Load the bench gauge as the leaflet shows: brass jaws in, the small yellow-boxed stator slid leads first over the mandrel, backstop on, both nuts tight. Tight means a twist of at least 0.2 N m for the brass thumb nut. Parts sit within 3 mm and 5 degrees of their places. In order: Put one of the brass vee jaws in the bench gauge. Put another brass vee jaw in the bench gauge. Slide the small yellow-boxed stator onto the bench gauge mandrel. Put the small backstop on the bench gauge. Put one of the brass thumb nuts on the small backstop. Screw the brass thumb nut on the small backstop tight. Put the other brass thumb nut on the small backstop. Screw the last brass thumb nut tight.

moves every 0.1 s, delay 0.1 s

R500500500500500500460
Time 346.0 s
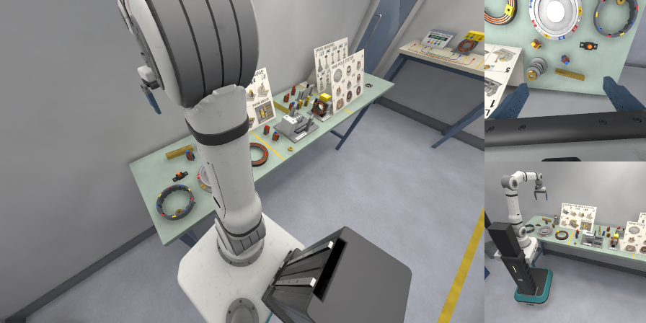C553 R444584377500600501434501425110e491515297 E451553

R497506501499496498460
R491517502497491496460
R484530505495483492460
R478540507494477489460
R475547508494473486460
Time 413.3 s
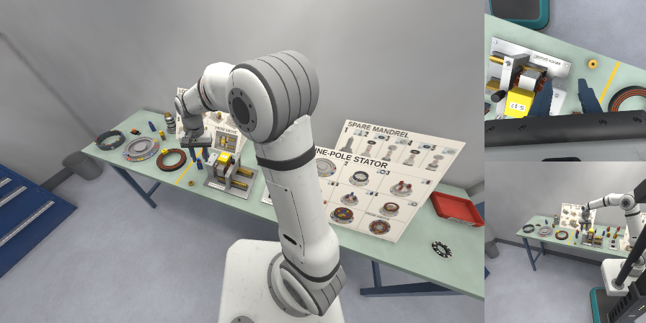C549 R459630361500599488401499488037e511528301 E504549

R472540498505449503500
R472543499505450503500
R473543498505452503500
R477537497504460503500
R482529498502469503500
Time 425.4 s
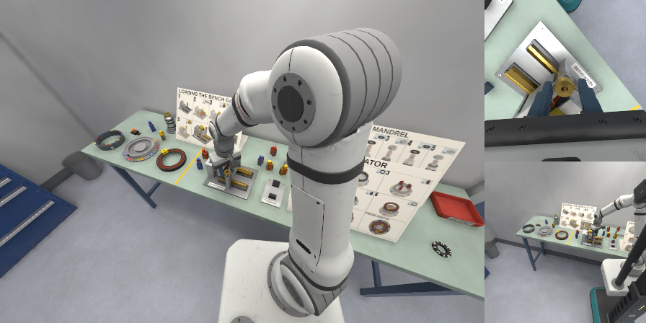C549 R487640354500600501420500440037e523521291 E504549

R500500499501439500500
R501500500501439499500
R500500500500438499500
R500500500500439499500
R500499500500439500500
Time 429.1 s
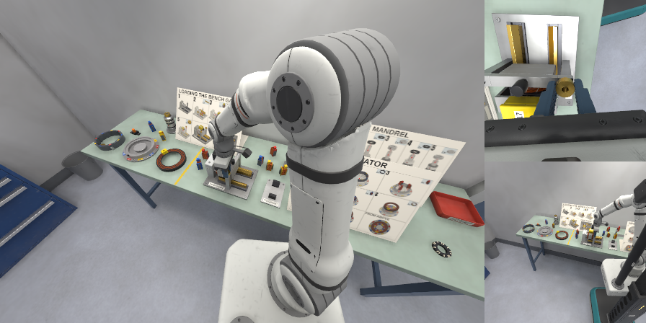C549 R487640354500600501465501406026e523521291 E504549

R499500500501562501500
R499500500501562501500
R499500500500561501500
R499500500500561501500
R499500500500561501500
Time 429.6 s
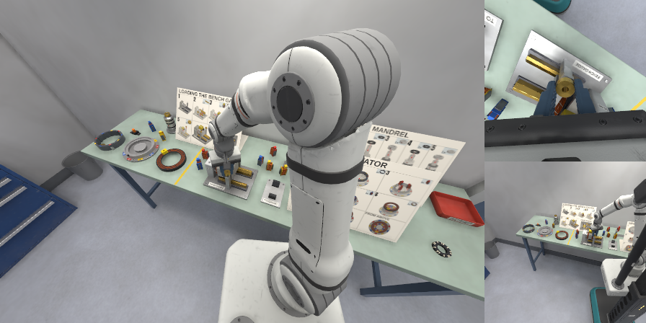C549 R487640354500600501401500485026e523521291 E504549

R499500500500561501500
R499500500500561501500
R499500500500562501500
R499500500501562501500
R499500500501561501500
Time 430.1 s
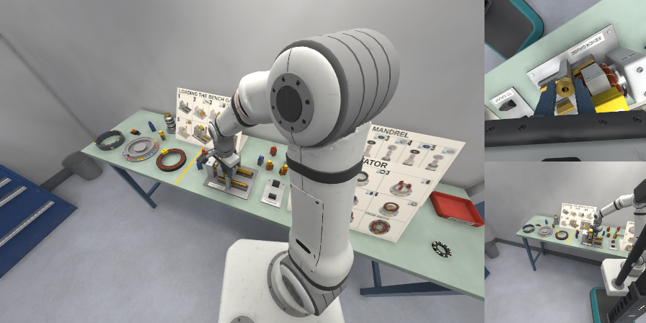C549 R487640353500600501438500579026e523521291 E504549

R499500500501561501500
R499500500501562501500
R499500500501562501500
R499500500501561501500
R499500500501557501500
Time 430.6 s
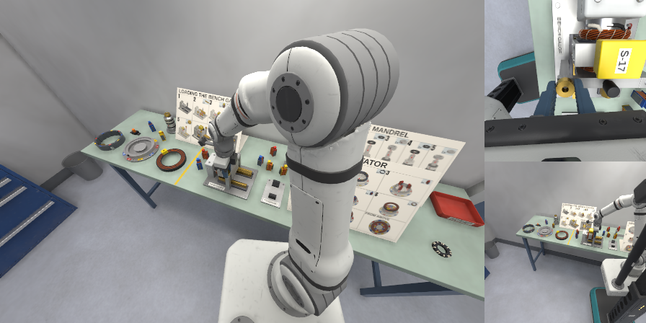C549 R487640353500600501538499592026e523521291 E504549

R499500500501538501500
hold
R499500500500503500500
hold
hold
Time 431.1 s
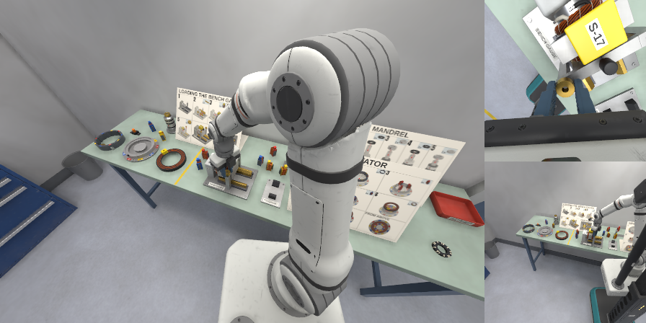C549 R487640354500600501574499567026e523521291 E504549

hold
R499500500501500500511
hold
R499500500500499500500
R499500500500499500500
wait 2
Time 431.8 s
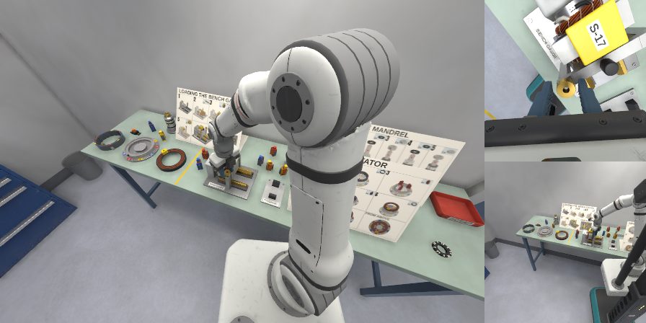C549 R487640354500600501574499567037e523521291 E504549

R501499499500487500500
R500500499500465500500
R500500500500447500500
R500500500500440500500
R500500500500439499500
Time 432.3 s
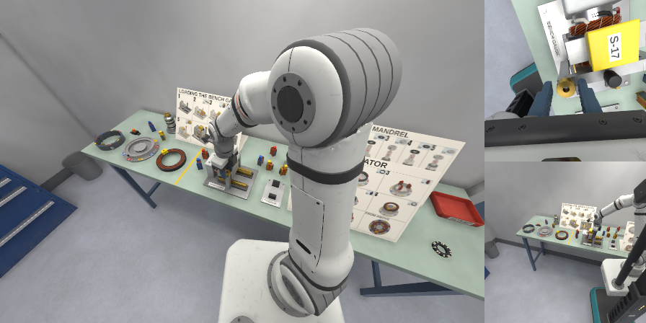C549 R486640353500600502542499591037e523521291 E504549

R500500500500438499500
R500500500500438500500
R500499500500439500500
R501499500500439500500
R500500500500439499500
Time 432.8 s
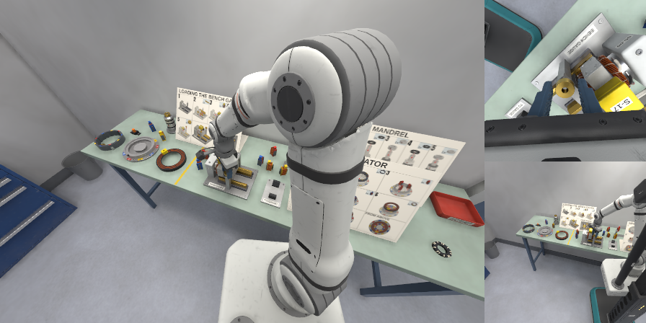C549 R487640353500600501442499581037e523521291 E504549

R500500500500439500500
R500500500500439500500
R500500500500438500500
R500500500501438499500
R500500500501439499500
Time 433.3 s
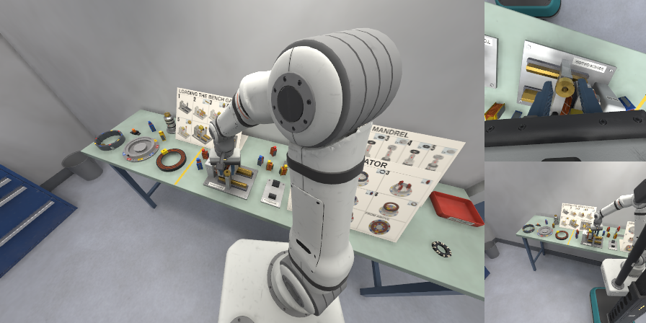C549 R487640354499600501401500489037e523521291 E504549

R500499499500439500500
R500500499500439500500
R500500500500439499500
R500500500500439499500
R500500500500438499500
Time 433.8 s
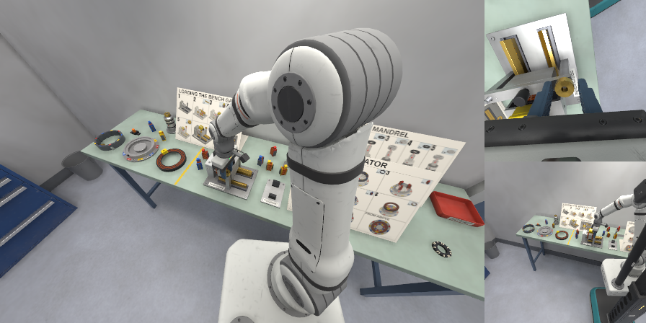C549 R487640353500600501461501408037e523521291 E504549

R500500500500438500500
R500500500500439500500
R500499500500439500500
R500500500501439500500
R500500500501439500500
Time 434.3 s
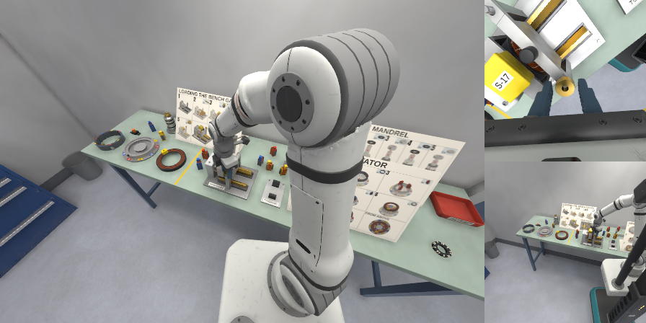C549 R487640353500600501561501421037e523521291 E504549

R500500500500439499500
R500500500500439499500
R500500500500438500500
R501499500500451500500
R501499500500474500500
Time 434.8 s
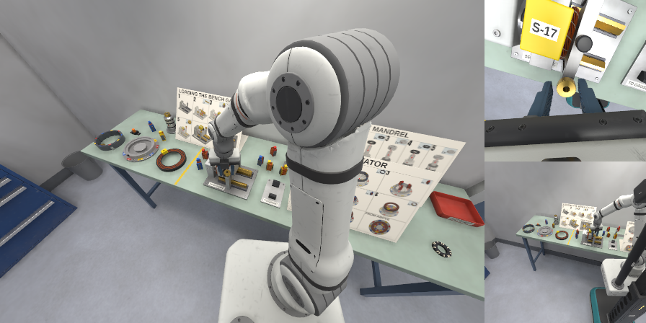C549 R487641353500600501599500514037e523521291 E504549

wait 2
R500500500
R500500500500500500500
hold
R500500500500500500463
hold
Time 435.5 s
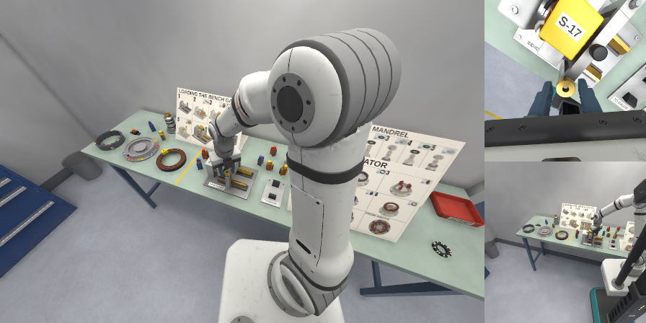C549 R487640353500600501593499536037e523521291 E504549

hold
hold
hold
hold
R499500500500513500500
R499500500500535500500
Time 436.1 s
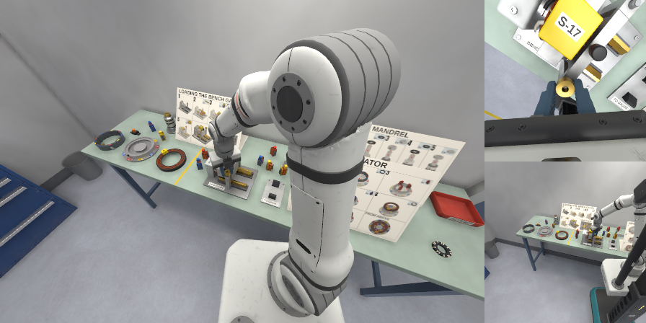C549 R487640353500600501593499535026e523521291 E504549

R499500500500553501500
R499500500500560501500
R499500500500562501500
R499500500500562501500
R499500500500561501500
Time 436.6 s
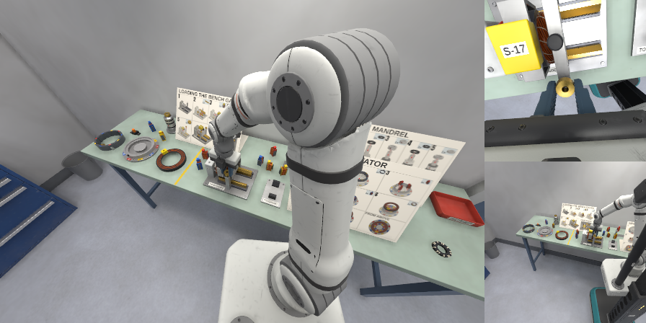C549 R487640353500600501585500447026e523521291 E504549

R499500500500561501500
R499500500500561501500
R499500500500562501500
R499500500500562501500
R499500500501562501500
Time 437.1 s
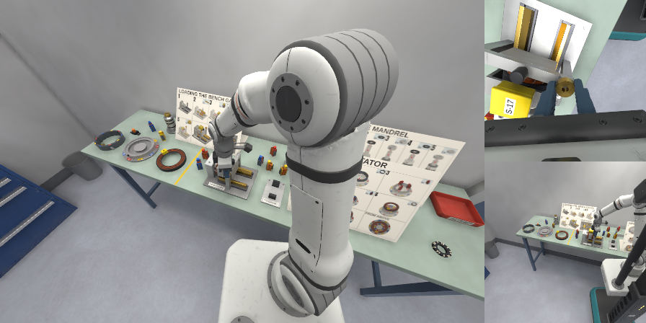C549 R487641353500600501495501400026e523521292 E504549

R499500500501561501500
R499500500501561501500
R499500499500561501500
R499500499500562501500
R499500499500562501500
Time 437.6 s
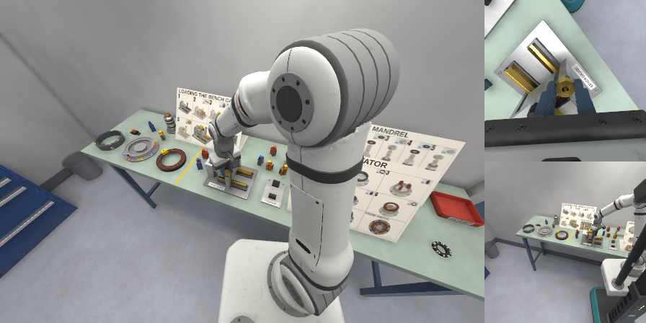C550 R487641353500600501411501455026e523521291 E504549

R499500499500561501500
R499500499500561501500
R499500499500561501500
R499500500500562501500
R499500500501562501500
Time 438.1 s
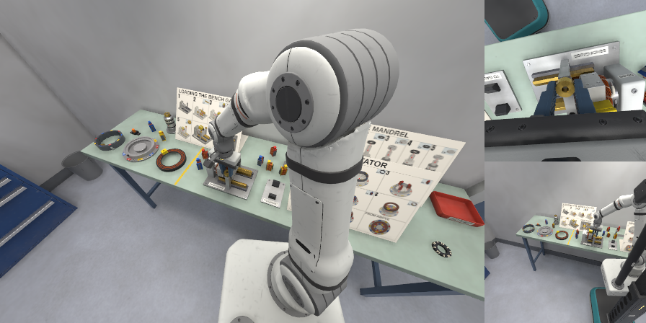C550 R487641353501600501417500555026e523521291 E504549

R499500500501561501500
R499500500501561501500
R499500500501561501500
R499500500501562501500
R499500500501562501500
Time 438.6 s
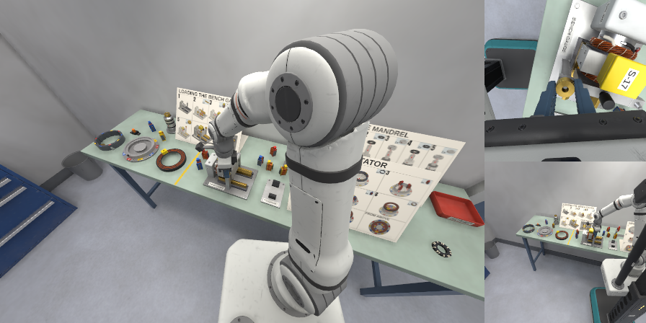C549 R487641353501600501507499600026e523522292 E504549

R499500500501561501500
R499500500501548501500
R499500500501526501500
hold
R499500500501501500500
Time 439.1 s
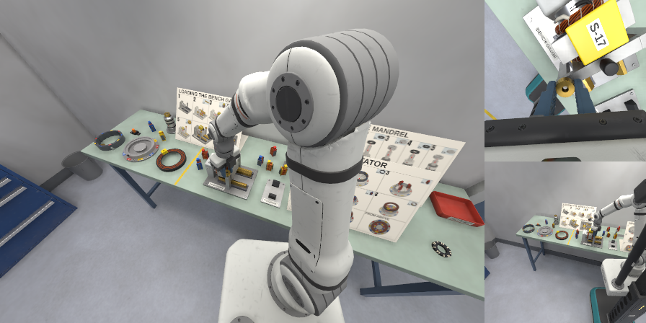C549 R487641353500600501574499568026e523521292 E504549

hold
hold
R499500500501500500511
hold
hold
hold
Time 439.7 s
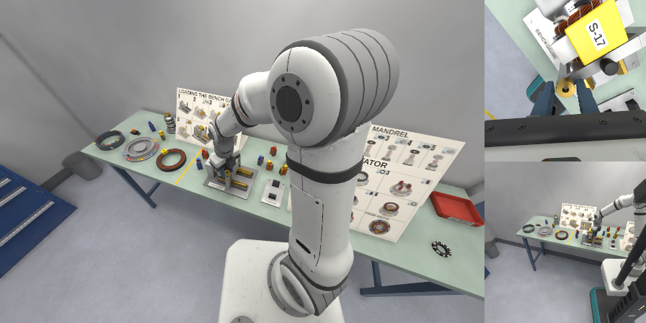C549 R487641354500600502574499567036e523521291 E504549

R501500500500496500500
R500500500500476500500
R500500500500454500500
R500500500500442500500
R500499499500439499500
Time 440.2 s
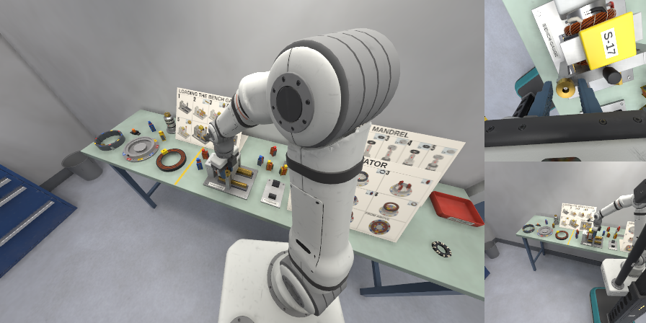C549 R486641354500600502551499586037e523521291 E504549

R500499499500439499500
R500500500500439499500
R500500501500439500500
R500500500500438500500
R500500500500438500500
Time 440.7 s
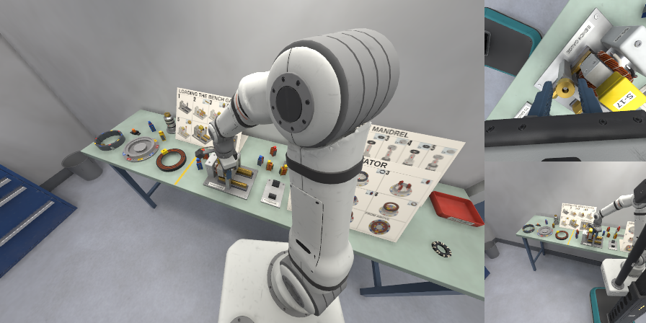C549 R487641353500600502451499587037e523521291 E504549

R500500499500439499500
R500500500500439499500
R500500500500439500500
R501500500500439500500
R501500500500439500500
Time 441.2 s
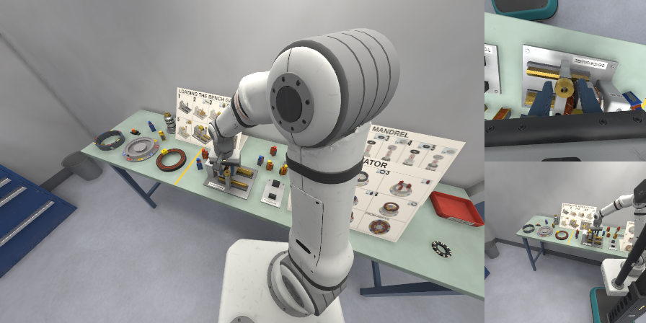C549 R486641353500600501400500499037e523521291 E504549

R500499500500438499500
R500499500500438499500
R500500500501439500500
R500500500500439500500
R500500500500439500500
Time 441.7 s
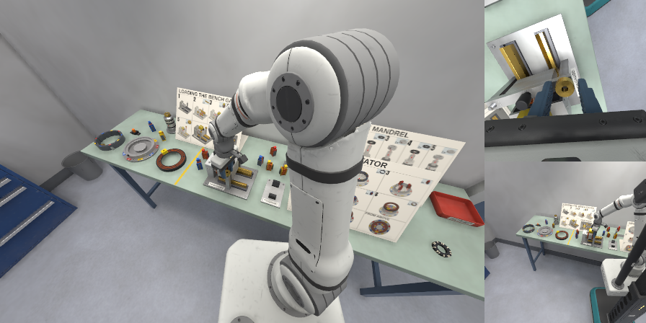C549 R487641353500600501451501413037e523521291 E504549

R500500500500439499500
R500500500501439500500
R500500499501439500500
R500500500500439500500
R500500500500438499500
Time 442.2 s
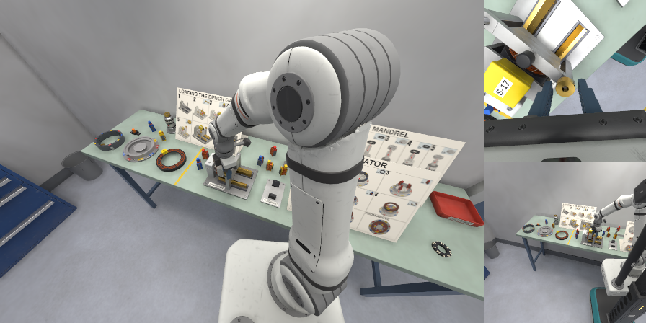C549 R487641353500600501552501414037e523521291 E504549

R500500500500438499500
R500499500501439500500
R500499500500439500500
R500500500500443500500
R500500500500462500500
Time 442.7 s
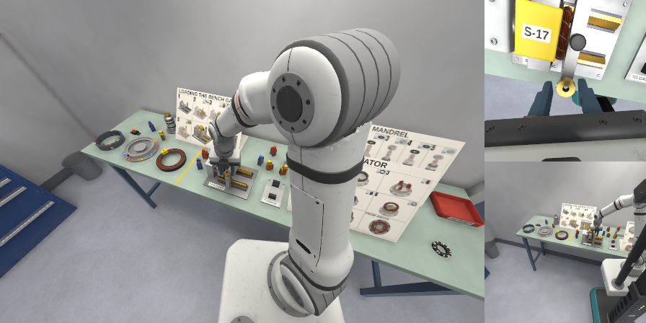C549 R487641353500600501600500503037e523521291 E504549

R500500500500484500500
hold
hold
hold
hold
R500500500501500500463
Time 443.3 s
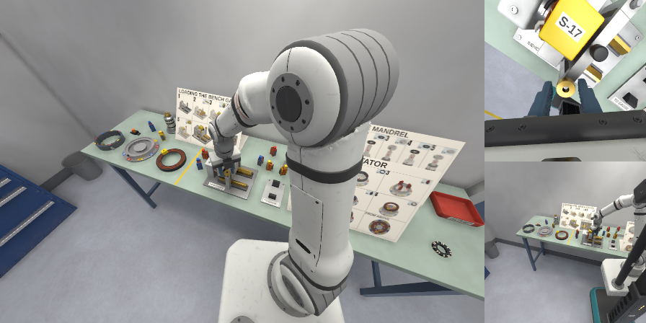C549 R487641353500600501593500536037e523521292 E504549

hold
R500500499500500500500
hold
hold
hold
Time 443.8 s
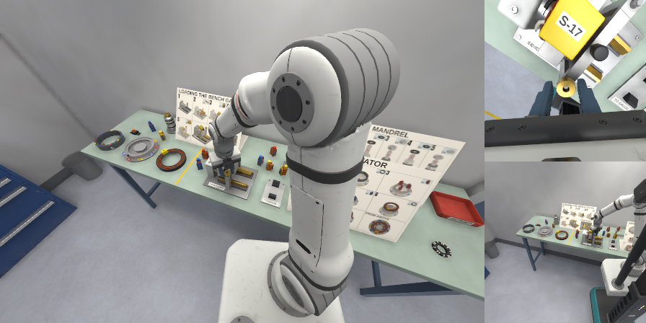C549 R487641353500600501593499536030e523521291 E504549

hold
hold
R499499500500513500500
R499499500500535500500
R499500500500553501500
R499500500500560501500
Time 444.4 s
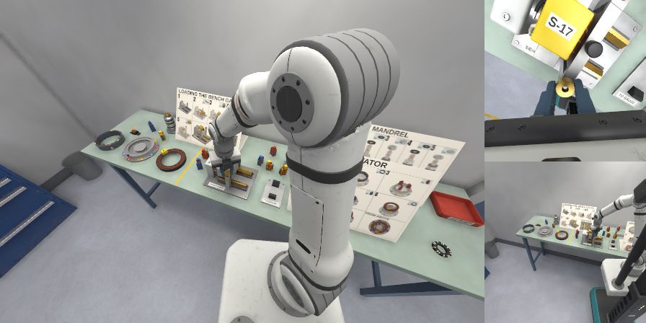C549 R487641353500600501599500517026e523521291 E504549

R499500500500562501500
R499500500500562501500
R499500500500562501500
R499500500500561501500
R499500500500561501500
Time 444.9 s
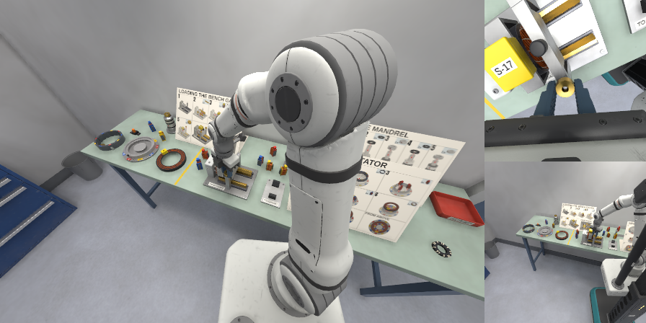C549 R487641353501600501564500423026e523522292 E504549

R499500500501561501500
R500500500501562501500
R500500500501562501500
R500500499501561501500
R500500499500561501500
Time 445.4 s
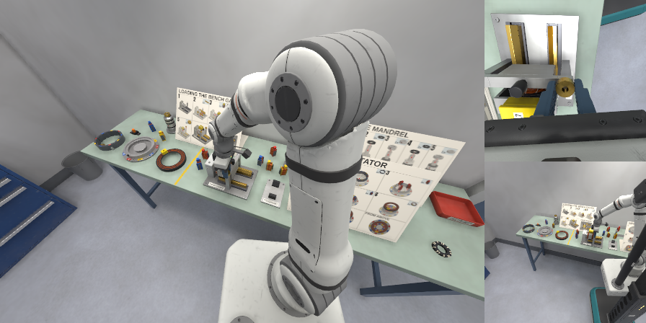C549 R487641353500600501464501407026e523522292 E504549

R499500499500561501500
R499500499500562501500
R499500499500562501500
R499500499500561501500
R499500499500561501500
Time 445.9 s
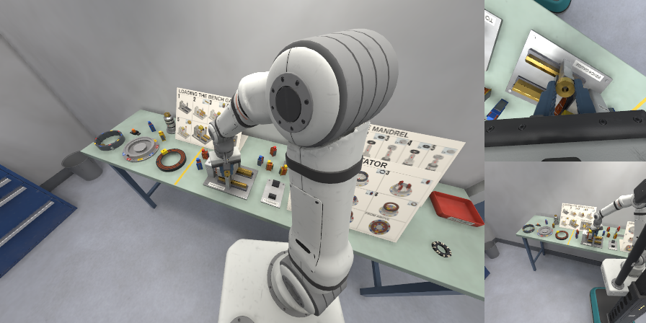C550 R487641353500600501401500485026e523521291 E504549

R499500499500561501500
R499500499500562501500
R499500499500561502500
R499500499501561502500
R499500499501561501500
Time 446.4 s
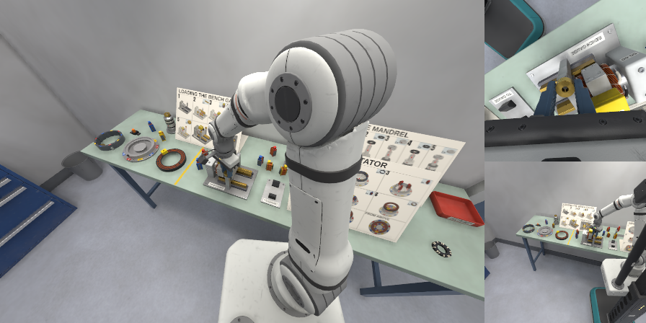C550 R487641353501600501438500578026e523522292 E504549

R499500499501562501500
R499500500500562501500
R499500500500562501500
R499500500500561501500
R499500500500549501500
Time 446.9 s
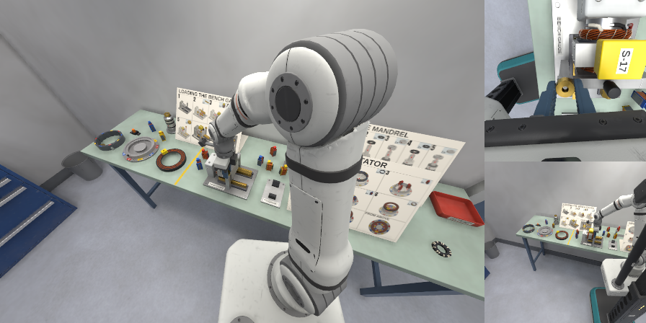C549 R487641354500600501538499592026e523522292 E504549

R499500500501526501500
hold
R499500500500501500500
R499500500500500500500
hold
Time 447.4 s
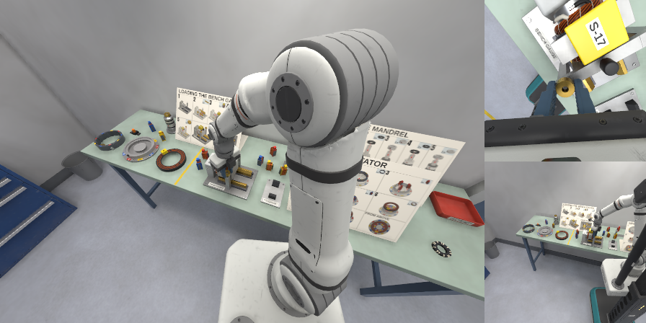C549 R487641353500600502574499567026e523521292 E504549

R499500500500499500511
hold
hold
hold
hold
hold
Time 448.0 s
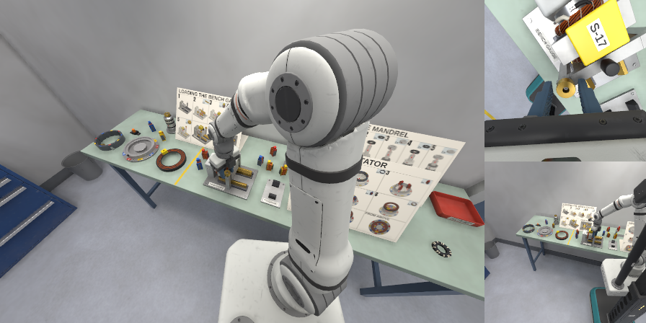C549 R486641353500600502574499567037e523522292 E504549

R500499500500496500500
R500499500500476500500
R500500500500453500500
R500500500500439500500
R500500500500436500500
R500500500500436500500
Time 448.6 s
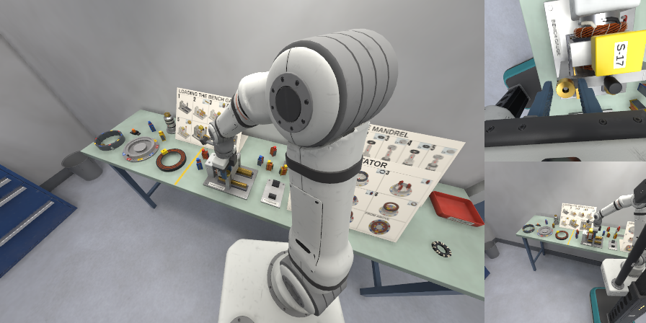C549 R486641353500600501530499595037e523521292 E504549

R500500499501436499500
R500500500501436499500
R500499500500436499500
R501500500500436500500
R500500500500436500500
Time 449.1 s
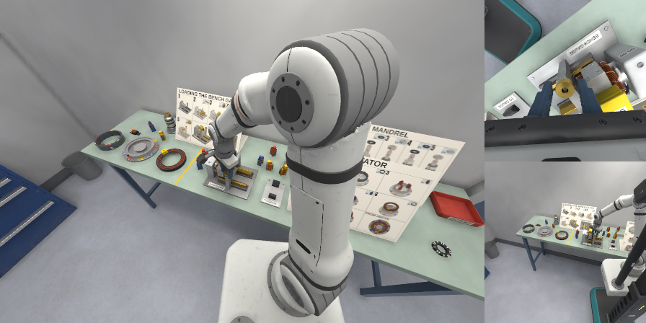C549 R486641354500600502428499570037e523521292 E504549

R500500499500436499500
R500499500500436499500
R500500500500436499500
R500500500500436500500
R500500500500436500500
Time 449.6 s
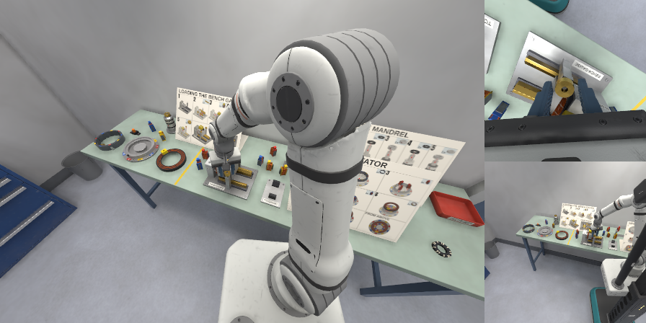C549 R487641353500600501405500467037e523521291 E504549

R500500500500436499500
R500500500501436499500
R500500500500440499500
R500500500500460500500
hold
